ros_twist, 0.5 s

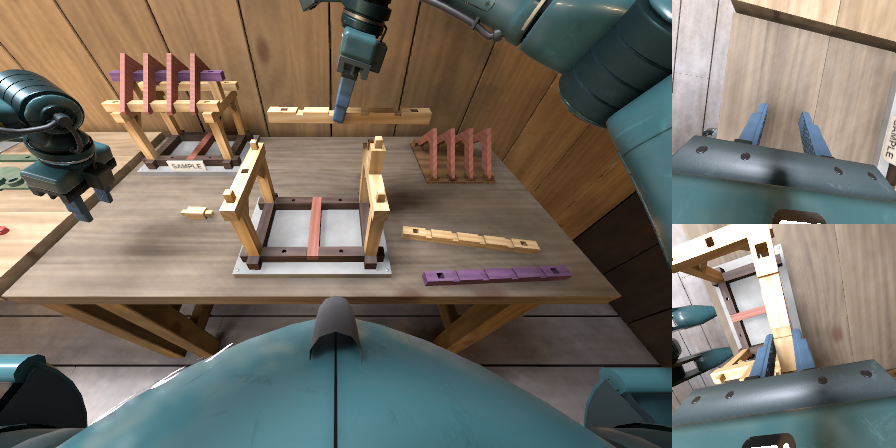R 543 -7 260, 1 25 -97, 100 -4 0, 23. L 432 478 123, 2 40 -92, 100 -4 0, 44. Base. Head 0 48. Camera 108 0 429, 67 0 -74, 0 -100 0

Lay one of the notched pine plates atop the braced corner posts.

right_twist: {linear: {x: -0.010, y: 0.125, z: -0.040}, angular: {x: -0.01, y: 0.00, z: 0.07}}
right_gripper: {position: 0.000}
left_twist: {linear: {x: 0.000, y: 0.000, z: 0.000}, angular: {x: 0.00, y: 0.00, z: 0.00}}
left_gripper: {position: 0.044}
cmd_vel: {linear: {x: 0.000, y: 0.000}, angular: {z: 0.000}}
head: {pan: 0.00, tilt: 0.00}
